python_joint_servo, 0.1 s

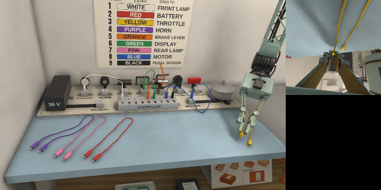R joints -5 58 117 41 55 2, 478 219 906, -62 48 -62, -60 -80 -2, 11. Torso joints 252. Base. Camera -120 771 1414, 86 -17 -49, -16 -99 6
arm.servo_j([-0.085, 1.020, 2.043, 0.711, 0.959, 0.034])
arm.gripper.move(0.011)
torso.move(0.252)
base.move(0.000, 0.000, 0.000)

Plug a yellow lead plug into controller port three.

arm.servo_j([-0.147, 0.900, 2.108, 0.710, 0.877, 0.046])
arm.gripper.move(0.006)
